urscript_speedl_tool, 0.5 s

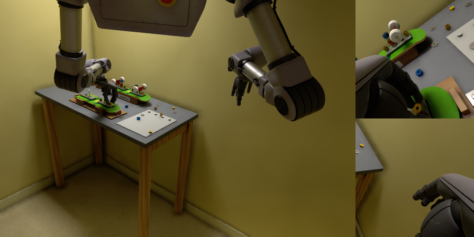R 285 343 978, 0 100 0, 9 0 100, 96, tips 15 -12 123, 26 105 124, 5 106 125, -16 106 122, -40 102 103. L -321 501 1210, 0 100 -1, -50 -1 -86, 17, tips 15 -31 124, 22 -63 125, 5 -62 125, -12 -42 56, -28 -40 52. Base. Camera 1348, 4 43 90, 100 -8 0

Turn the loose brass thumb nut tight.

speedl(in_tool([0.000, 0.000, 0.000, 0.00, 0.00, 0.00]), a=5) # right
rq_move(0) # right
set_thumb([0.000, 0.000, 0.000]) # right
set_index([0.000, 0.000, 0.000]) # right
set_middle([0.000, 0.000, 0.000]) # right
set_ring([0.000, 0.000, 0.000]) # right
set_little([0.000, 0.000, 0.000]) # right
speedl(in_tool([0.000, -0.001, -0.001, 0.01, 0.00, -0.42]), a=5) # left
rq_move(214) # left
set_thumb([0.000, -0.002, 0.000]) # left
set_index([0.000, 0.000, 0.000]) # left
set_middle([0.000, 0.002, 0.000]) # left
set_ring([0.001, 0.003, 0.015]) # left
set_little([0.001, 0.002, 0.011]) # left
set_base([0.000, 0.000, 0.000])
